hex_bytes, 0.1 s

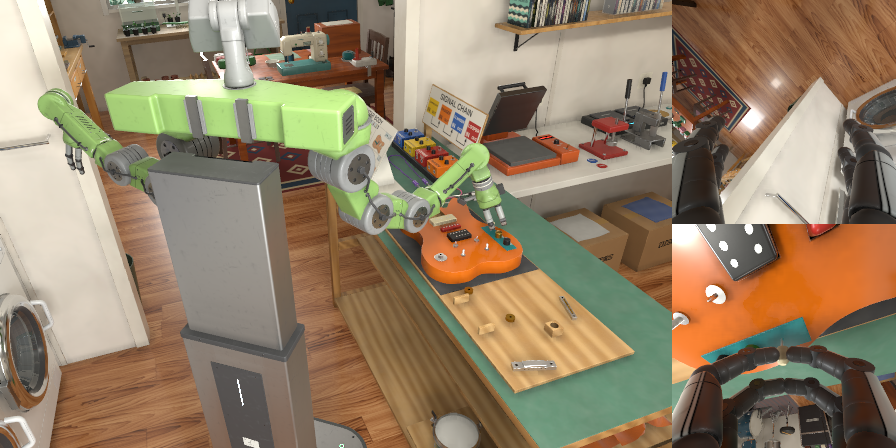R 472 880 1387, 37 93 -2, 6 0 100, 6, tips 18 -11 131, 18 10 131, -18 6 130, -18 -6 130. L -858 661 1597, -6 84 54, -47 45 -76, 126, tips 18 74 147, 18 -74 147, -18 -74 147, -18 74 147. Base. Camera 966, -3 52 85, 100 5 0

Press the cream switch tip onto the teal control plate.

800800800800800800FFF800800800800800800800800800800800800800800800800800800000800800800800800800800800800800800800800800800
